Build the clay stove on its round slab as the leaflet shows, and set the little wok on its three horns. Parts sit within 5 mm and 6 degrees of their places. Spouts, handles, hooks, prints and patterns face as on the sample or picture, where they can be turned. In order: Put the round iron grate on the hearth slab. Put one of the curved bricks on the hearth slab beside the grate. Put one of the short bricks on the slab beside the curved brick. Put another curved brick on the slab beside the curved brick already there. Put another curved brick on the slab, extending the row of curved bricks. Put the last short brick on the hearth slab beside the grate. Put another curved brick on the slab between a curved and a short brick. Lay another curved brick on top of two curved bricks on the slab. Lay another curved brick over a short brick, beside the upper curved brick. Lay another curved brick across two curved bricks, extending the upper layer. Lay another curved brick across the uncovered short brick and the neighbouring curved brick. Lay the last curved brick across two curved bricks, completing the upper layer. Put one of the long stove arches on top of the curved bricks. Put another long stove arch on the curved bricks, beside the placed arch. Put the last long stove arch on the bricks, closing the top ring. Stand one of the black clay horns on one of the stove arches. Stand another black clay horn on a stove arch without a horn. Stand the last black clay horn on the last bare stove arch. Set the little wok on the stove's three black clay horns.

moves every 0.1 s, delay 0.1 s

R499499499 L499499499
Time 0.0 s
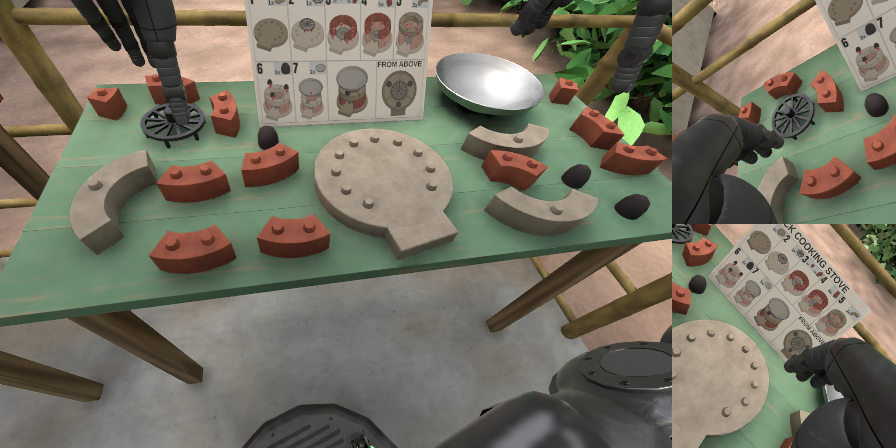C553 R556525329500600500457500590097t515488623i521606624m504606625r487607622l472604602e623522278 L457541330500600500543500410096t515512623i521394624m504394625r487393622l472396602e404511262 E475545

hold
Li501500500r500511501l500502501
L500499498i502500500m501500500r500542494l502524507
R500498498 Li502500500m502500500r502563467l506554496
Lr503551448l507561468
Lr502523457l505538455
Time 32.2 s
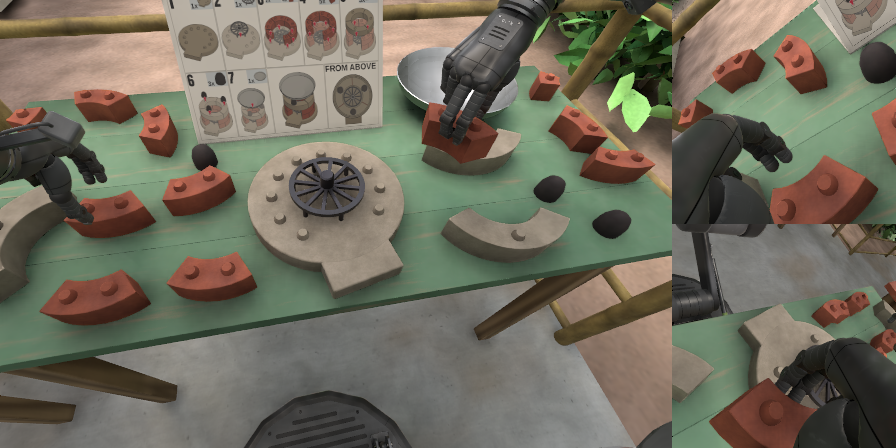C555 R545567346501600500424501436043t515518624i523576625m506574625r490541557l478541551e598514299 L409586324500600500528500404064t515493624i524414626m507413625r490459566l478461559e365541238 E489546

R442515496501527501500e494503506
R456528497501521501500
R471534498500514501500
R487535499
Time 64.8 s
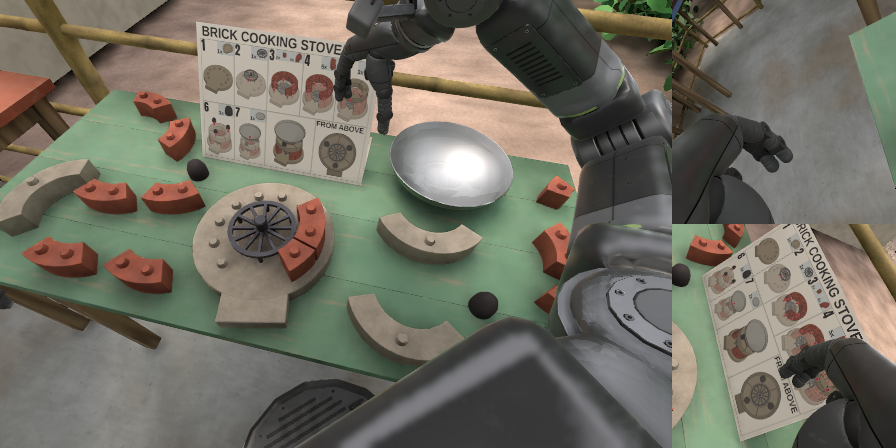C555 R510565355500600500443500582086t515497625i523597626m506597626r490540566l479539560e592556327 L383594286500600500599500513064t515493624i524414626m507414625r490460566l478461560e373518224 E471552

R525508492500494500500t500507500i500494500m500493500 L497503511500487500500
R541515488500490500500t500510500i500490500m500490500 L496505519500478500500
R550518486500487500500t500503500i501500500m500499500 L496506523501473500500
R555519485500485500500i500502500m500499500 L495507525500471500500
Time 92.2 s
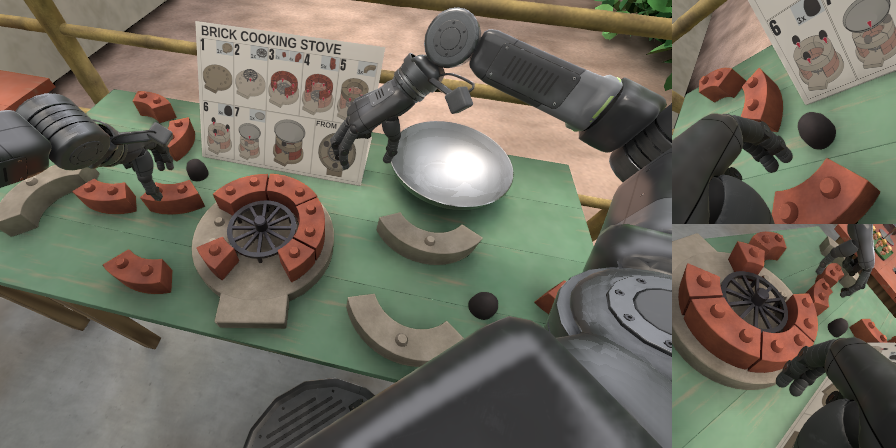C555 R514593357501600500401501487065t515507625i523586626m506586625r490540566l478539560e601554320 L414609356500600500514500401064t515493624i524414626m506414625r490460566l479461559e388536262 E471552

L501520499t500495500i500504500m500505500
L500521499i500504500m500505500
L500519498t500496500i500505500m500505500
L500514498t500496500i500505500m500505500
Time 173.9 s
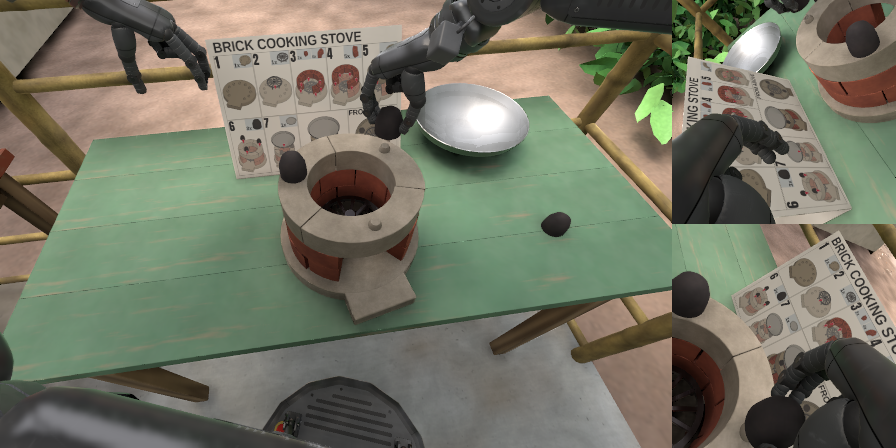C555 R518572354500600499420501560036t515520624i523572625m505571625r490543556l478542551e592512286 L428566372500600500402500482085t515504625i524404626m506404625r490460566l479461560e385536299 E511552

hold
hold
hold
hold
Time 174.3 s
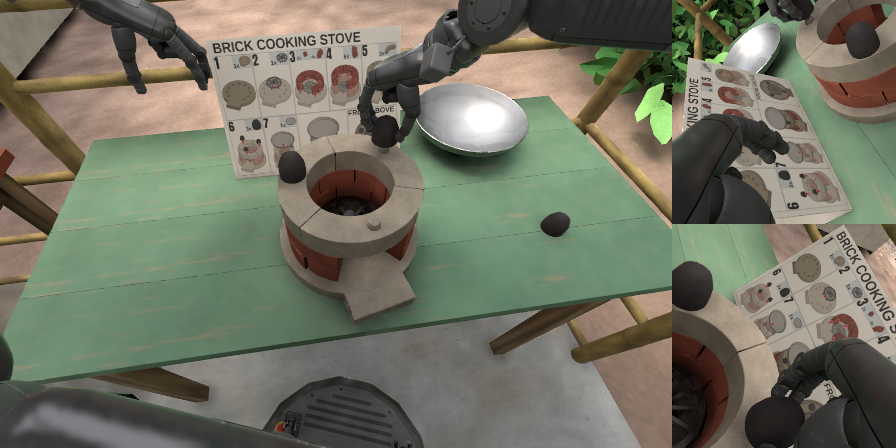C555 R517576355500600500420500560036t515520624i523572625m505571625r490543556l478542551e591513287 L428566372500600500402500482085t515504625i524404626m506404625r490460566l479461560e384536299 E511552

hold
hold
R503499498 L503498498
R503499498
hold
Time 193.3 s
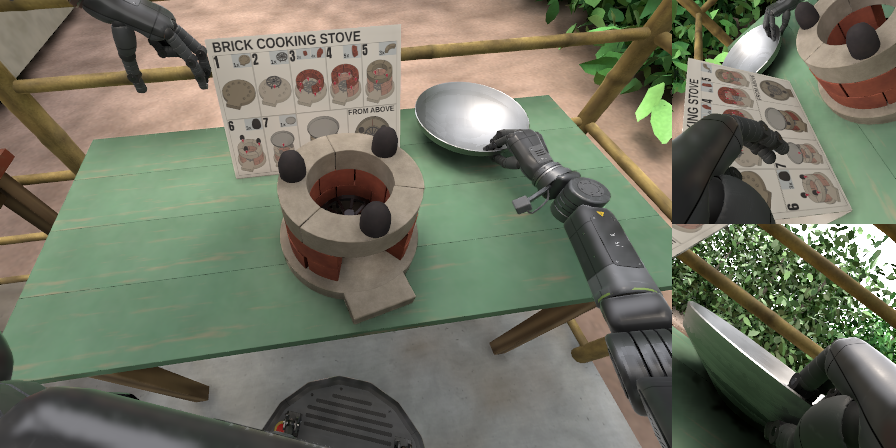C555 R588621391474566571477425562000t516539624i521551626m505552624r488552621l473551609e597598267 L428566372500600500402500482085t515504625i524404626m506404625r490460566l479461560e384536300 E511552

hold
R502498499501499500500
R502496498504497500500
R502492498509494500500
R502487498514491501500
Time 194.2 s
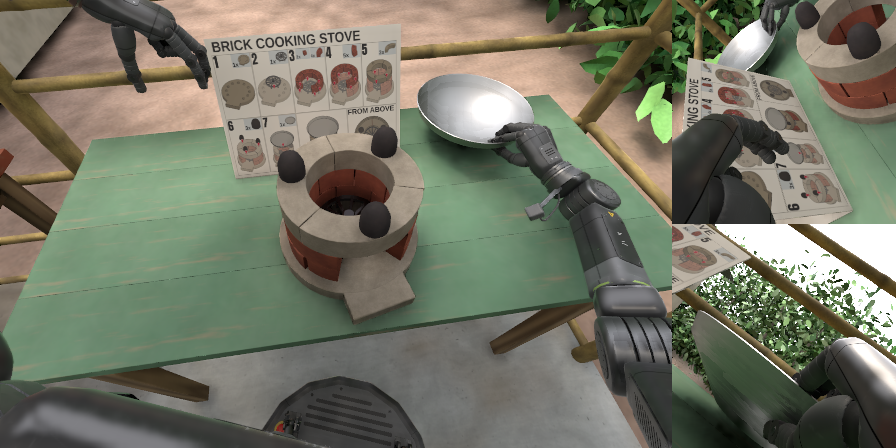C555 R588615390465553577470415544000t517539624i521551626m505550624r488549620l473549609e594597270 L428566372500600500402500482085t515504625i524404626m506404625r490460566l479461560e384536299 E511552

R499449466501493501500
R499454461501491501500
R499458459501490501500t503536480m500497498e525494472
R499460459502490501500e522493473
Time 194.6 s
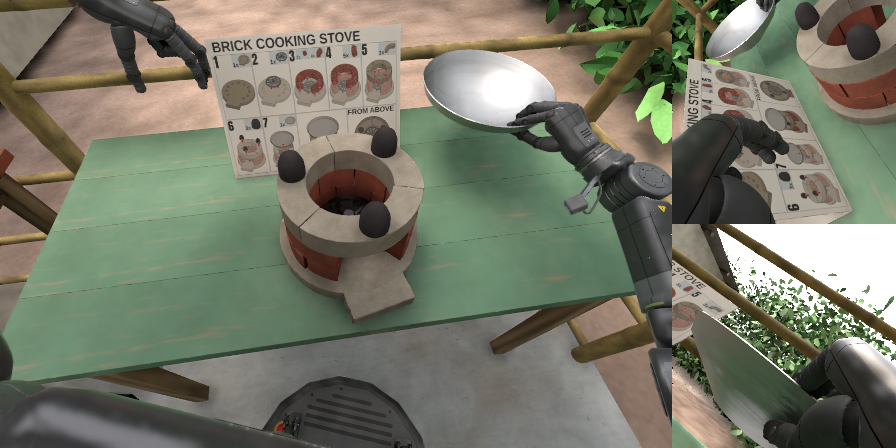C555 R588596380458551576467414539000t517539624i521551626m505550624r488550621l473549609e606595259 L428565372500600500402500482085t515504625i524404626m506404625r490460566l479461560e384536299 E511552

R498460459502490501500e521491474
R498460458502490501500
R498460458501490501500
R498460459501490501500
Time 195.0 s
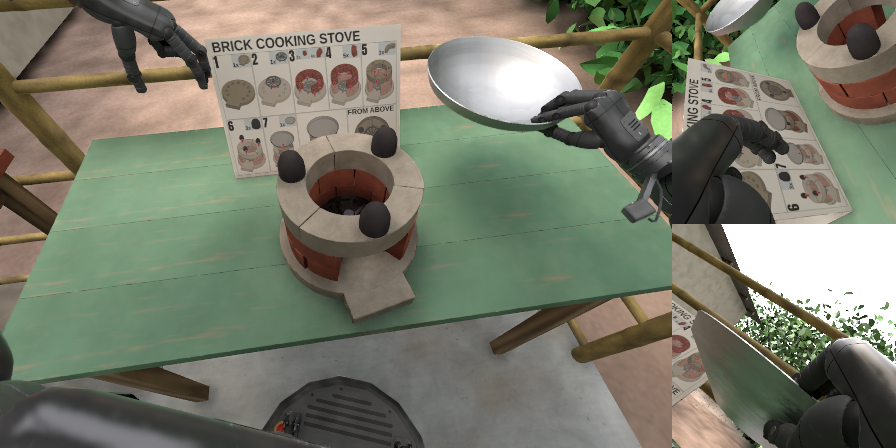C555 R587579363448550569462414533000t517539624i521551626m504551624r488550621l473549609e616591248 L428566372500600500402500482085t515504625i524404626m506404625r490460566l479461560e384536299 E511552

R495460461501490501500
R490461463501490501500
R480468469501490501500
R468479476501489501500t502537479m500497499l501499499
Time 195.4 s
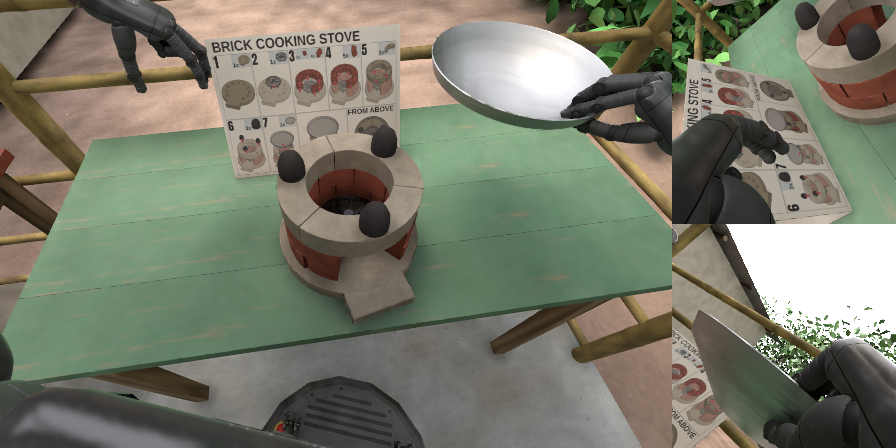C555 R584565348439550562458414529000t517539624i521551626m504551624r488550621l473549609e623584240 L428565372500600500402500482085t515504625i524404626m506404625r490460566l479461560e384536300 E511552

R457491483501488501500
R453496485501487501500
R453498486501487501500e490511512
R453498485501488501500
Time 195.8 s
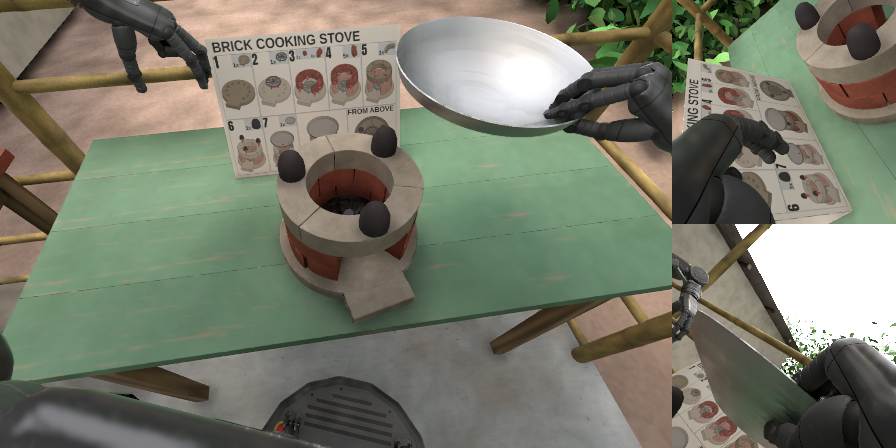C555 R569560340431550551454414522000t516539624i521551626m504551624r488550621l474549609e623583241 L428566372500600500402500482085t515504625i524404626m506404625r490460566l479461560e384536300 E511552

R452499485501488501500
R452499485501488501500
R452499486501488501500
R452500486501488502500l499500500
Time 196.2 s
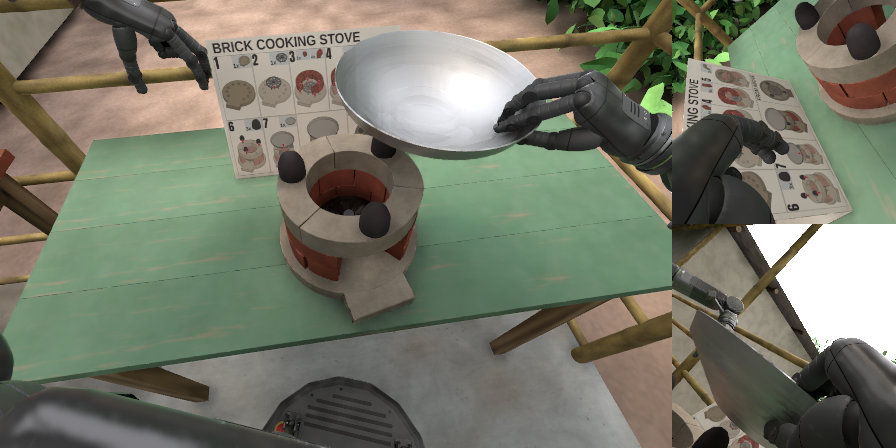C555 R553560335424551541451414515000t516539624i521551626m504551624r488550621l474549609e620586246 L428566372500600500402500482085t515504625i524404626m506404625r490460566l479461560e384536300 E511552

R455501487501488502500
R460505489501490501500
R470508491501492501500
R480513494
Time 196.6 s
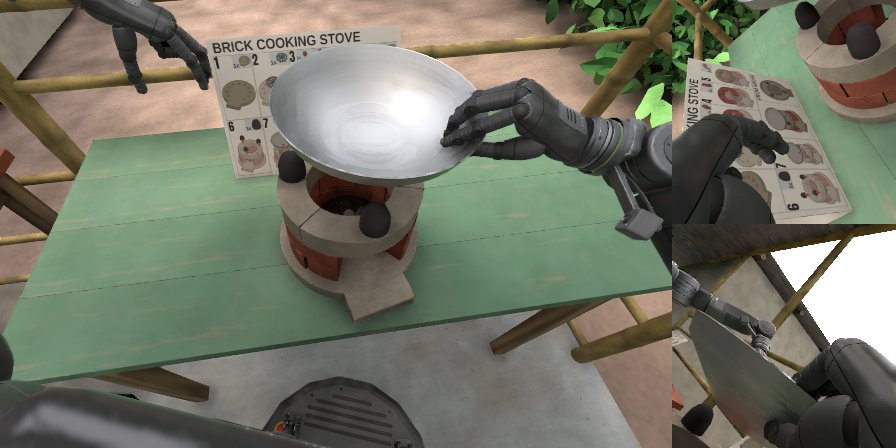C555 R535561329418550529450414507000t516539624i521551626m504551624r488550621l473550609e615589253 L428566372500600500402500482085t515504625i524404626m506404625r490460566l479461560e384536300 E511552

R490511496500497502500
R497506498
hold
R501499498
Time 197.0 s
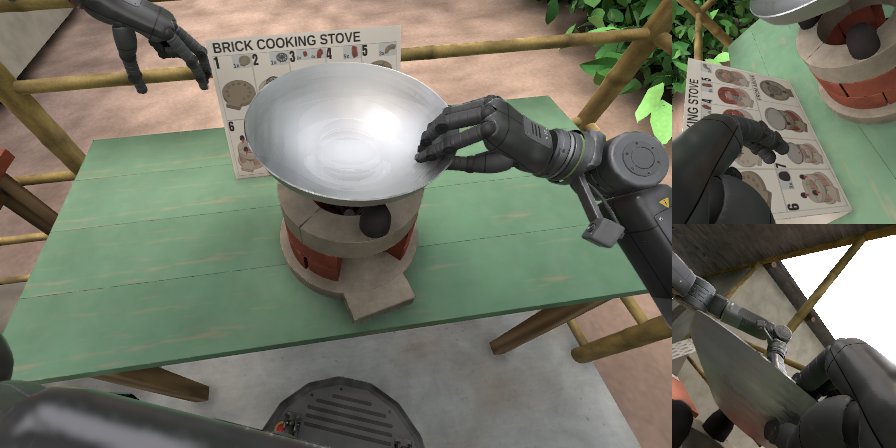C555 R527566327417550523449414504000t516539624i521551626m504551624r488550621l473550609e613592255 L428566372500600500402500482085t515504625i524404626m506404625r490460566l479461560e384536300 E511552

Rt502536480m500498499l501498500
hold
R501499499501500501500
R502500500501500500500
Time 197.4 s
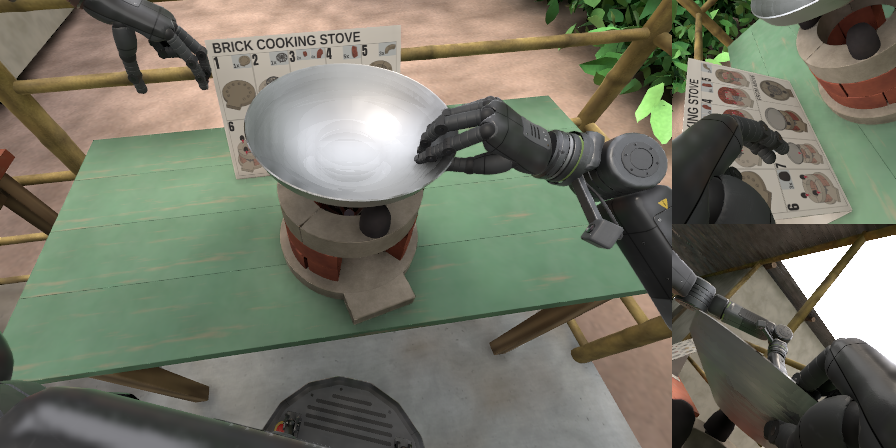C555 R527566327417550523449414504000t516539624i521551626m504551624r488550621l473550609e613592255 L428566372500600500402500482085t515504625i524404626m506404625r490460566l479461560e384536300 E511552

R502502500501500499500
R502504499501500498500
R501507499e499503499
R501507499500500499500e498504499
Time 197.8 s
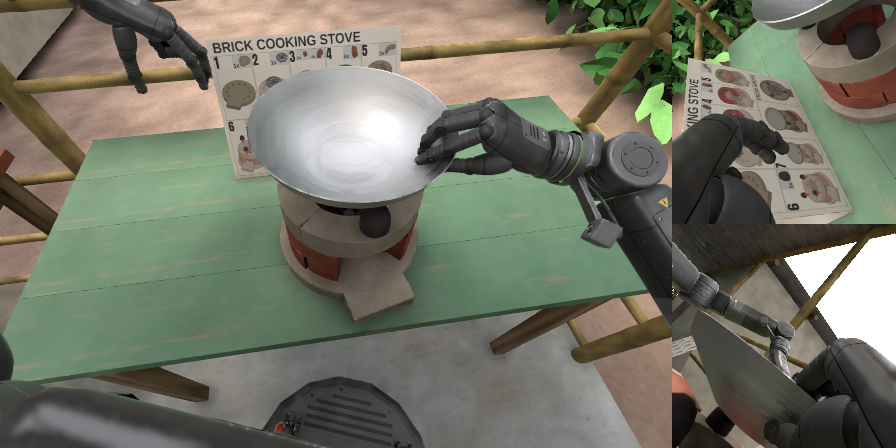C555 R528568328418552523447415503000t516539624i521551626m504551624r488550621l473550609e613591255 L428566372500600500402500482085t515504625i524404626m506404625r490460566l479461560e384536300 E511552

R501507499e498505498
R501506499t501537479l501498499e498504498
R501506499e498505498
R501504499e497504498
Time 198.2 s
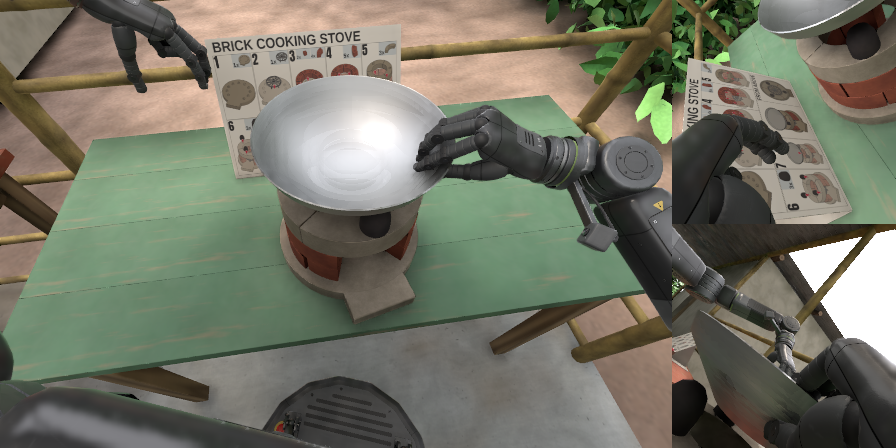C555 R528571328419554523446416504000t516539624i521551626m504551624r488550621l473550609e613592254 L428566372500600500402500482085t515504625i524404626m506404625r490460566l479461560e384536300 E511552

R501503499e498504498
R501502499e498503499
Re498503499
hold
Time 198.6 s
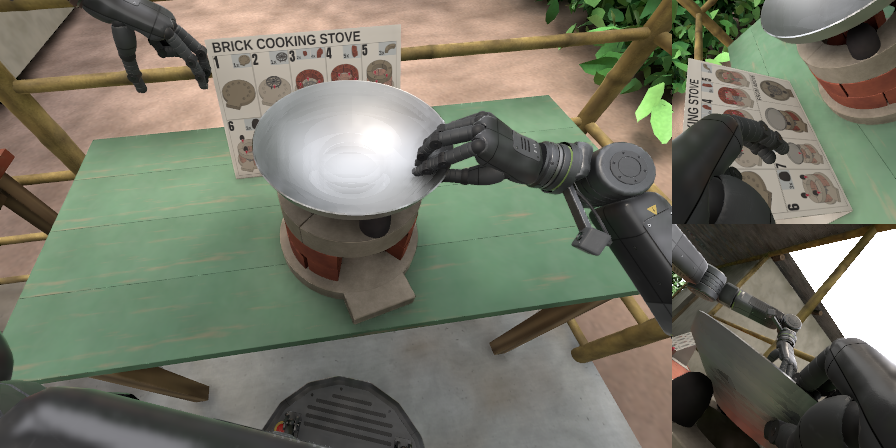C555 R528573328419554523446416504000t516539624i521552626m504551624r488550621l473549609e612593254 L428566372500600500402500482085t515504625i524404626m506404625r490460566l479461560e384536300 E511552

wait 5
R501499498
hold
Rt501536479i497475487r499500500l500499499
hold
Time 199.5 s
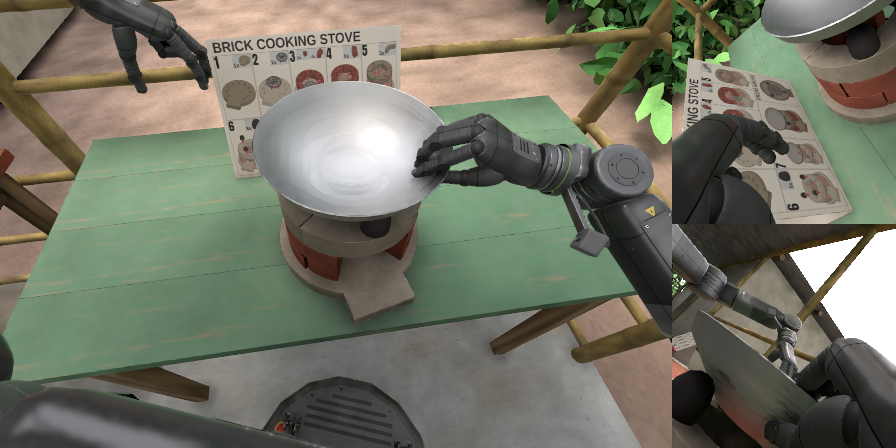C555 R528573328419553523446416504000t516539624i521552626m504551624r488550621l473549609e612593253 L428566372500600500402500482085t515504625i524404626m506404625r490460566l479461560e384536300 E511552

hold
R502499498500500500500t499520492i499487495m500499500l500499500
Rt500500501i501500500m500499500r501500500l500500501
R502498498t500499500i500501500m500501500r500501500l500501500
Rt500499500i499501500m500502500r500502500l500502500
Rt500499499i499502500m500503500r500503500l500502500
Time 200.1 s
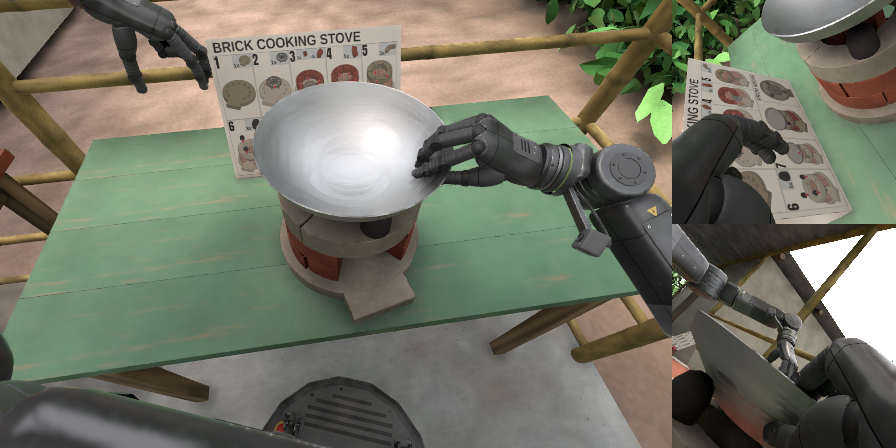C555 R528573328419554523445416504000t516537625i522553626m504552625r488551621l473550609e613593253 L428566372500600500402500482085t515504625i524404626m506404625r490460566l479461560e384536300 E511552

Rt500498500i499502500m500503500r500503500l500502500
Rt499492500i500512500m500509500r500509500l499511500
R502499499t499487500i500514499m500513500r500511500l499521500
R505494497500500499500t499490500i500514499m500513500l500517500
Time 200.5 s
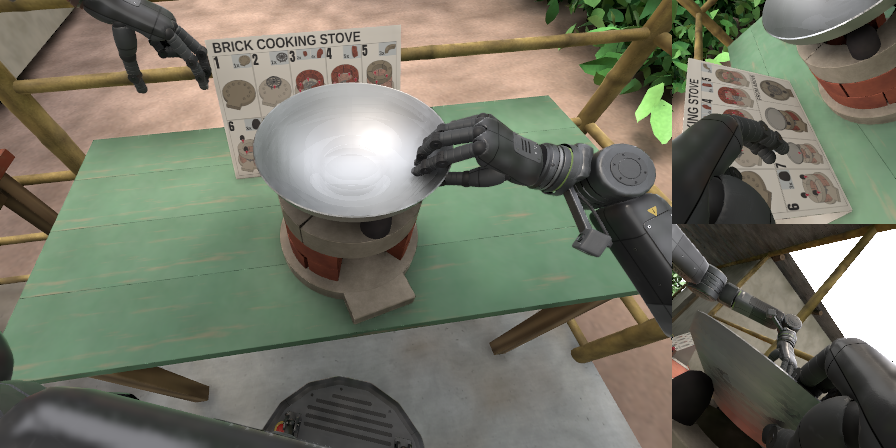C555 R528573328419554523446416504008t516534624i521557627m504556625r487555621l473555609e612593253 L428566372500600500402500482085t515504625i524404626m506404625r490460566l479461560e384536300 E511552

R510489495500500498500i500506499r500510501
R516483493500500497500l500502500
R521480491499500497500
R525475490499500496500t500494500i500505500m500506501r500507500l499506500
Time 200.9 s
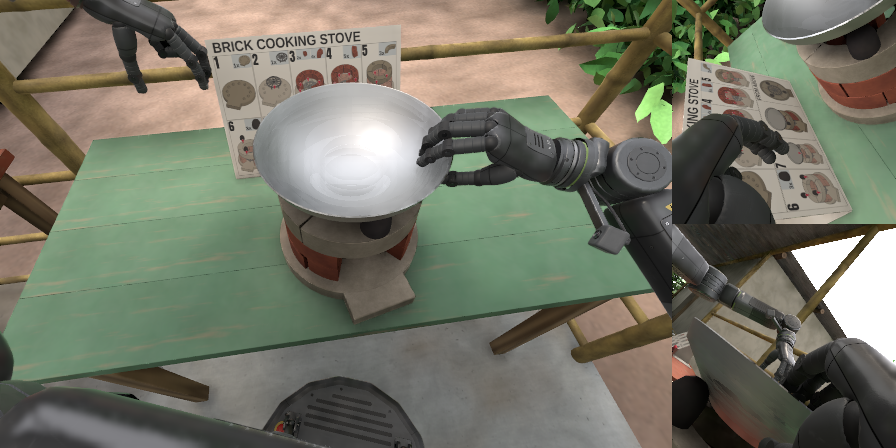C555 R531570327420555523444417504030t515524624i521570625m504569625r487568622l473571609e615590253 L428566372500600500402500482085t515504625i524404626m506404625r490460566l479461560e384536300 E511552

R529474489499500496500t500489500i500511500m500511501r500512500l500511500
R537476488499500495500t500484500i500516500m500516500r500516500l500516500e517480487
R545483487498500494500t500482500i500517500m500517500r500517500l501513499e517481483
R551490486498500494500t500483500i500517500m500517500r500517500l500511498
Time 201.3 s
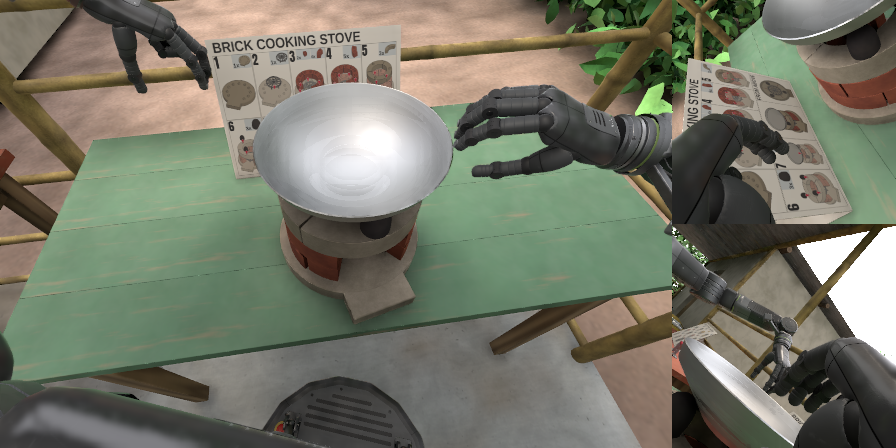C555 R542561323423560522439421505051t515514625i521580625m504580626r487581622l473583610e622582249 L428566372500600500402500482085t515504625i524404626m506404625r490460566l479461560e384536300 E511552

R551495486498500494500t500488500l500507498
R547498487498500495500l499506498
R540499489498500496500l500504498
R531499491499500497500
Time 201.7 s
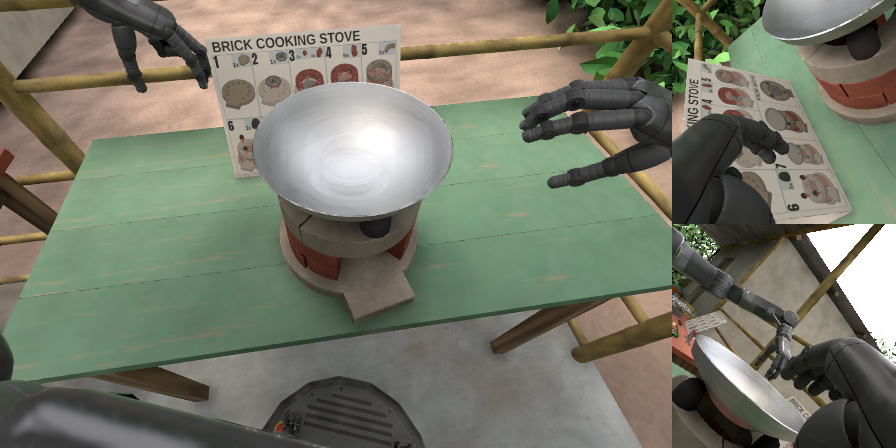C555 R562559318428566521433426508085t515497625i521597626m504596626r487597622l473595607e627575241 L428565372500600500402500482085t515504625i524404626m506404625r490460566l479461560e384536300 E511552

R523499494499500497500
R513499496l499502499
hold
hold
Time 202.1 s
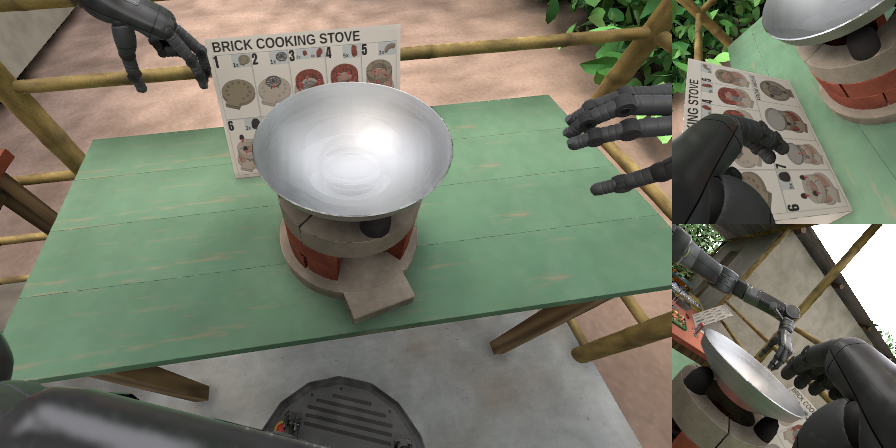C555 R572559316431569520431428509086t515496625i521597625m504597626r487598622l473595607e629572237 L428565372500600500402500482085t515504625i524404626m506404625r490460566l479461560e384536300 E511552

hold
hold
hold
R499499499
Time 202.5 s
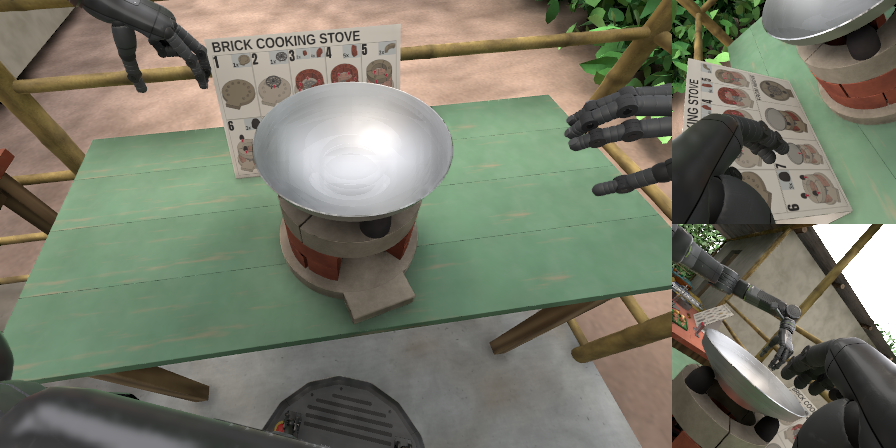C555 R572559316431569520431428509086t515496625i521597625m504597626r487598622l473595607e630571237 L428565372500600500402500482085t515504625i524404626m506404625r490460566l479461560e384536300 E511552

hold
hold
hold
hold
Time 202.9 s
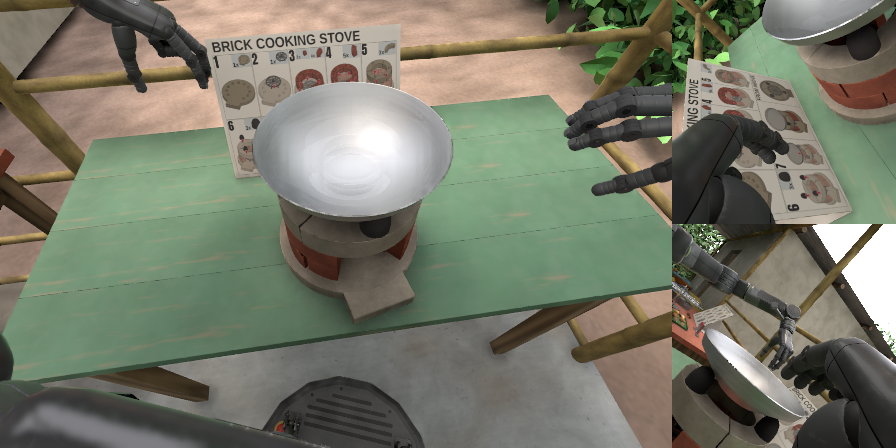C555 R571559316431569520431428509086t515496625i521597625m504597626r487598622l473595607e629572237 L428565372500600500402500482085t515504625i524404626m506404625r490460566l479461560e384536300 E511552

done
